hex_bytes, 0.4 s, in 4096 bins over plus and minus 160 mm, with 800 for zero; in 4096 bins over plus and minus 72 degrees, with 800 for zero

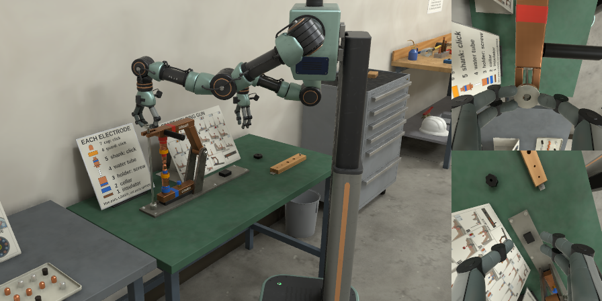R 73 685 2126, 0 100 0, 43 0 -91, 42, tips 0 -30 145, 12 29 147, -12 29 146. L -305 575 1742, 0 100 0, 76 0 -65, 28, tips 0 25 130, 12 -21 131, -12 -20 131. Base. Camera 940, 0 36 93, 100 1 0

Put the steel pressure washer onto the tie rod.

800800800800800800A978008008008008008008008008008098088807FE8007F9E4D800800800800800800800800800800800800
